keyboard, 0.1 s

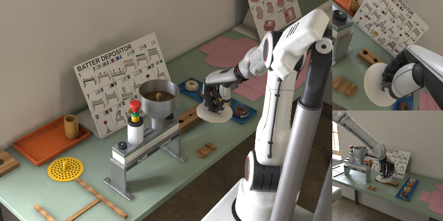R 225 1138 1557, -1 100 2, -77 -2 64, 12, tips 22 50 175, 30 82 178, 5 84 178, -18 78 173, -39 81 155. Base. Camera 1276, 2 60 80, 100 -3 0

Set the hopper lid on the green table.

> d6 f22 w5 x12
